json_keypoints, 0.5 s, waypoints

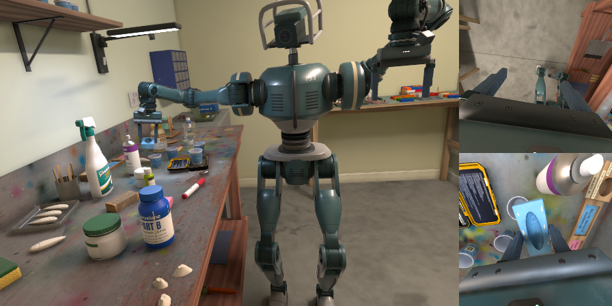R 183 -607 116, 5 -16 -99, 41 -90 16, 51. L 416 274 270, 0 0 -100, 0 -100 0, 110. Base. Camera 1269 13 392, -93 -23 -29, -21 97 -10
{"right": {"points": [176.6, -588.2, 234.6, 168.0, -575.4, 110.5, 197.1, -638.7, 122.0]}, "left": {"points": [415.7, 273.9, 390.3, 415.7, 208.8, 270.3, 415.7, 338.8, 270.3]}, "base": [0.0, 0.0, 0.000]}

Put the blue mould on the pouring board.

{"right": {"points": [184.4, -709.8, 215.3, 180.4, -687.5, 92.6, 193.2, -754.4, 99.1]}, "left": {"points": [416.0, 274.2, 390.2, 416.1, 209.2, 270.2, 416.0, 339.2, 270.2]}, "base": [0.0, 0.1, 0.000]}
